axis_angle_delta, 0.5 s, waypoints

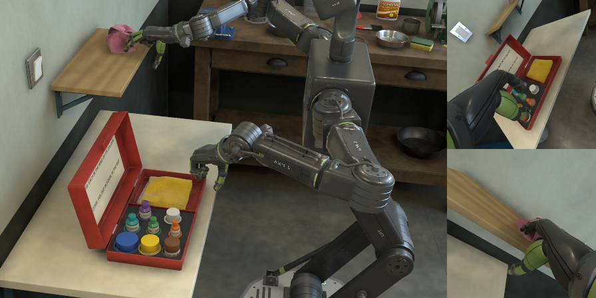R 630 -197 1137, 51 -3 -86, 86 -3 51, 89, tips 15 -5 124, 24 100 125, 6 100 125, -10 40 66, -21 39 60. L 339 338 1054, 8 -6 -100, -78 62 -10, 39, tips 15 -20 125, 23 -74 125, 6 -74 125, -10 -40 66, -22 -40 59. Base. Camera 210 1626 1965, 6 -84 -53, -99 -10 5

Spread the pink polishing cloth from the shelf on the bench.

right position: -1.8 0.2 -0.1; rotation: 0.12 0.99 0.06 0.2; gripper: 8.7; thumb: 0.0 0.0 0.0; index: -0.1 -0.3 0.0; middle: 0.0 -0.2 -0.1; ring: 0.0 0.0 0.0; little: 0.1 0.0 0.0
left position: 0.0 0.0 0.0; rotation: 1.00 0.05 0.07 0.1; gripper: 4.0; thumb: 0.0 0.0 0.0; index: 0.0 0.1 0.0; middle: 0.0 0.0 0.0; ring: 0.0 0.0 0.0; little: 0.0 0.0 -0.1
base: 0.0 0.0 0.0
